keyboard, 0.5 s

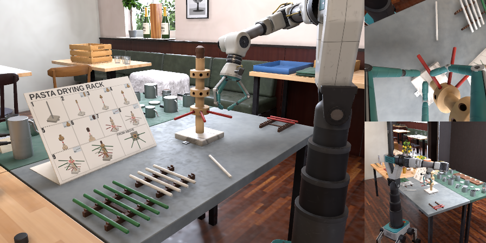R 155 351 1239, -22 94 -26, -95 -15 26, 26, tips 0 -20 167, 16 10 167, -16 9 168. Base. Camera 470, 0 29 96, 100 1 0

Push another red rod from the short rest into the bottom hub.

> d76 f25 w65 k6 e40 l12 x1
